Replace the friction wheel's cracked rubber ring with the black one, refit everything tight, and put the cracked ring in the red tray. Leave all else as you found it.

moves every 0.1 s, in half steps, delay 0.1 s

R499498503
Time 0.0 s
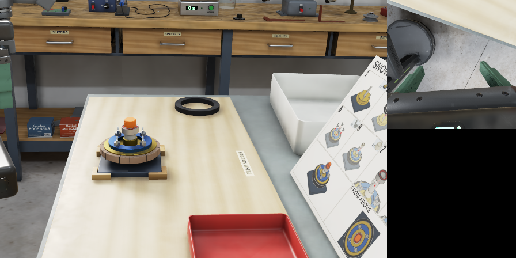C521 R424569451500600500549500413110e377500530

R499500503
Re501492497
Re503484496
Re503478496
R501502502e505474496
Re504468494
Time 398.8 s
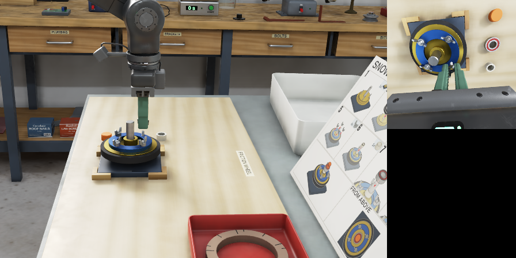C521 R478602505500600500491500600011e404487502

R498510500
R498512500
R498508500
R498506500
R498508500
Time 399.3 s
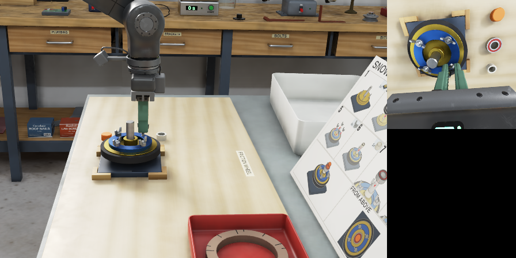C521 R478604505500600500491500600011e406488502

R498510500
R498506500
hold
hold
R498500500500544498500
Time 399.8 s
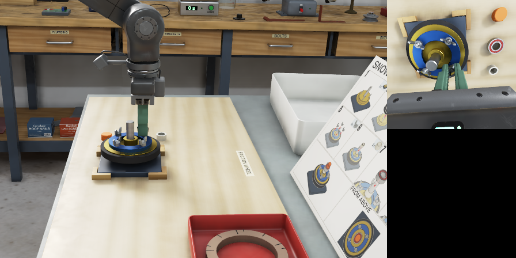C521 R478606505500600500491500600011e407488502

R498502500500588498500
R498502500500602500500
R498502500500604500500
R498502500500606500500
R498502500500604500500
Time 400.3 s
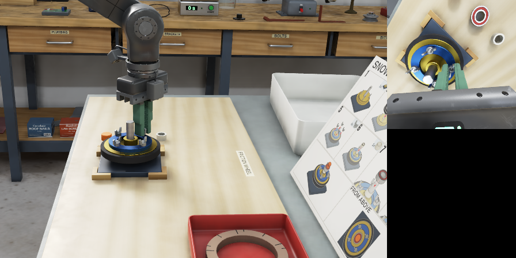C521 R478606505500600500566500575011e406488502

R498502500500604500500
R498502500500606500500
R498502500500606500500
R498502500500604500500
R498502500500604500500
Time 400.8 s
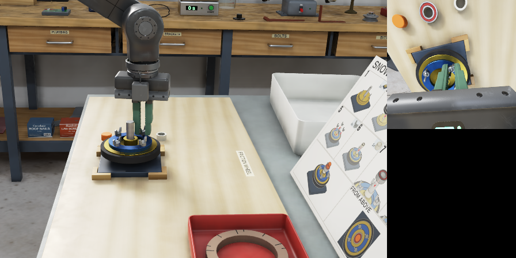C521 R478606505500600500599500486011e406488502

R498502500500606500500
R498502500500606500500
R498502500500604500500
R498502500500604500500
R498502500500606500500
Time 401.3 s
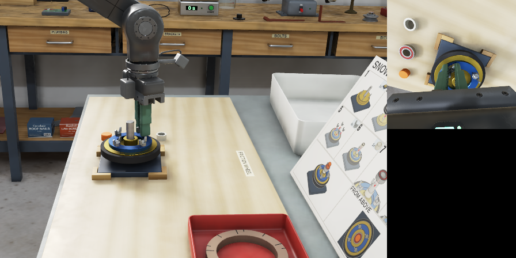C521 R478606505500600500543500410011e406488502

R498502500500606500500
R498502500500604500500
R498502500500604500500
R498502500500606500500
R498502500500606500500
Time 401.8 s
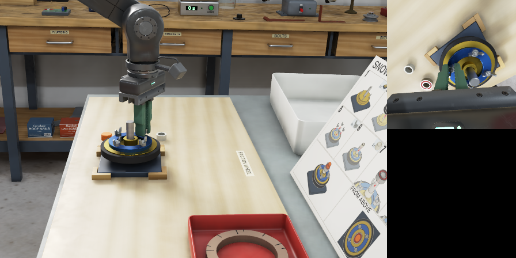C521 R478606505500600500448500415011e407488502

R498502500500604500500
R498502500500604500500
R498502500500606500500
R498502500500606500500
R498502500500604500500
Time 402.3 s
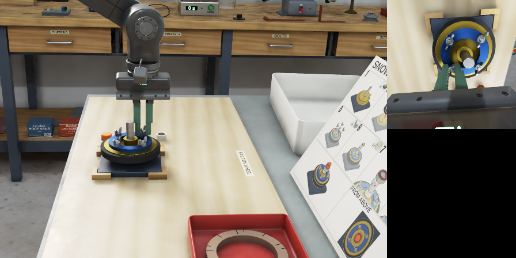C521 R478606505500600500400500497011e407488503

R498502500500604500500
R498502500500606498500
R498502500500606498500
R498502500500598500510
R498502500500562500509
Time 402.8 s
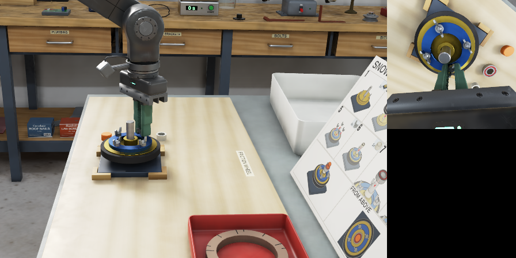C521 R478606505500600500434500576011e407488502

hold
hold
hold
hold
R498494500
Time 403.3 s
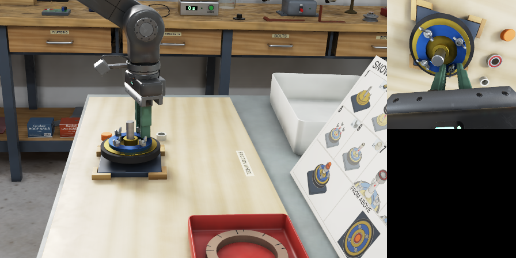C521 R478607505500600500457500590020e407488503

R498476500500492500500
R498462500500478500500
R498470500500446498500
R498490500500414500500
R498498500500400500500
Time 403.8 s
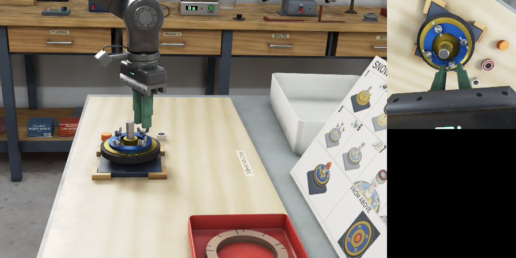C521 R478601505500600500439500580020e404487502

R498500500500398500500
R498498500500398500500
R498498500500396500500
R498498500500396500500
R498500500500398500500
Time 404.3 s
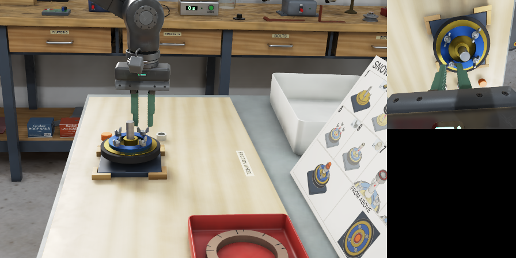C521 R478601505500600500401500486020e404487502

R498500500500398500500
R498498500500396500500
R498498500500396500500
R498498500500398500500
R498498500500398500500
